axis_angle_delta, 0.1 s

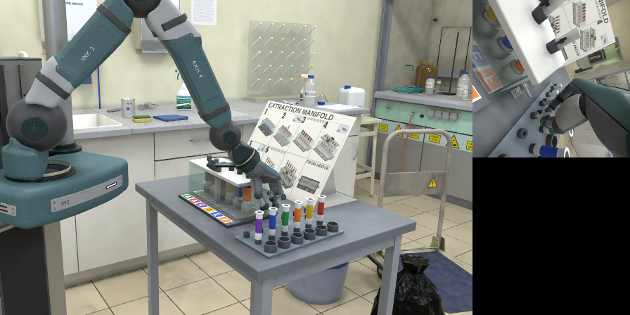R 447 362 58, 32 -13 -94, 37 93 0, 1, tips 15 33 124, 16 55 125, 6 44 72. Base. Camera 827 -632 464, -43 87 -25, 89 45 3

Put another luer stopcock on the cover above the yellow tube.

position: -0.2 0.1 3.5; gripper: 0.0; thumb: 0.1 1.0 -0.3; index: 0.2 -1.0 -0.3; middle: 0.0 0.0 -0.3
base: 0.0 0.0 0.0
